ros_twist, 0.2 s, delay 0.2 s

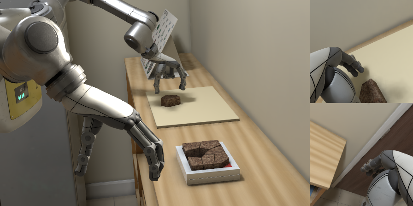R 472 -480 1090, 0 0 -100, 100 0 0, 104, tips 9 -10 133, 25 112 135, 7 113 135, -11 113 131. L 435 559 925, 0 0 -100, -83 -55 0, 82, tips 11 -1 134, 26 -100 136, 7 -100 136, -11 -43 71. Base. Camera 654 -1204 1427, -15 94 -30, 99 14 -6

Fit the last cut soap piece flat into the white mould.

right_twist: {linear: {x: 0.000, y: 0.000, z: 0.000}, angular: {x: 0.00, y: 0.00, z: 0.00}}
right_gripper: {position: 0.104}
right_thumb: {thumb_x: 0.000, thumb_y: 0.000, thumb_z: 0.000}
right_index: {index_x: 0.000, index_y: 0.000, index_z: 0.000}
right_middle: {middle_x: 0.000, middle_y: 0.000, middle_z: 0.000}
right_ring: {ring_x: 0.000, ring_y: 0.000, ring_z: 0.000}
left_twist: {linear: {x: 0.000, y: -0.001, z: -0.062}, angular: {x: 0.00, y: 0.00, z: 0.00}}
left_gripper: {position: 0.067}
left_thumb: {thumb_x: 0.003, thumb_y: -0.020, thumb_z: 0.000}
left_index: {index_x: 0.000, index_y: 0.019, index_z: 0.000}
left_middle: {middle_x: 0.000, middle_y: 0.023, middle_z: 0.000}
left_ring: {ring_x: 0.000, ring_y: 0.000, ring_z: 0.000}
cmd_vel: {linear: {x: 0.000, y: 0.000}, angular: {z: 0.00}}
